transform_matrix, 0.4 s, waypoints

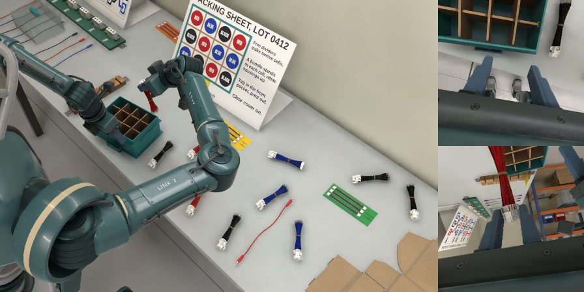R 557 18 229, 5 75 -66, -100 7 0, 24. L 433 61 107, 27 -8 -96, -14 -99 5, 52. Base. Camera -141 -638 1132, 53 32 -78, 51 -86 0
right matrix: -0.041 -0.998 0.051 0.557 -0.657 0.066 0.751 0.018 -0.752 -0.003 -0.659 0.229; gripper: 0.024
left matrix: 0.953 -0.144 0.267 0.433 -0.126 -0.989 -0.084 0.061 0.276 0.046 -0.960 0.107; gripper: 0.052
base: 0.000 0.000 0.000

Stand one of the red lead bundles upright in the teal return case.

right matrix: -0.029 -0.998 0.062 0.558 -0.424 0.069 0.903 0.022 -0.905 -0.001 -0.425 0.164; gripper: 0.014
left matrix: 0.803 -0.232 0.549 0.379 -0.167 -0.972 -0.165 -0.077 0.572 0.041 -0.820 0.103; gripper: 0.060
